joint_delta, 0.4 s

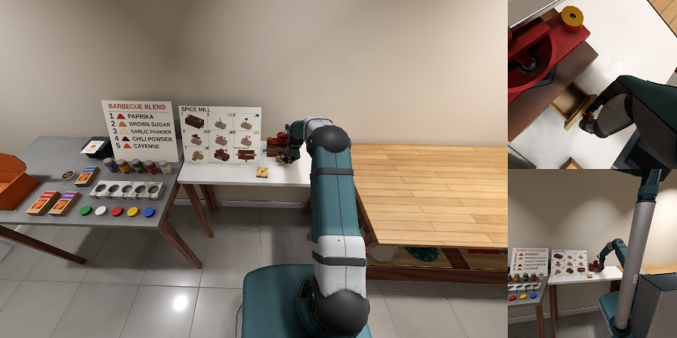R joints 2 54 72 50 88, 693 14 34, 4 60 -80, 4 -80 -60, 6, tips 16 32 124, 15 61 126, 7 45 63. Torso joints 658. Base. Head 0 49. Camera 18 173 747, 66 0 -75, 0 -100 0

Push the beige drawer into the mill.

R502563378554486494t501516494i503483494m500500500 B500500500 E500500
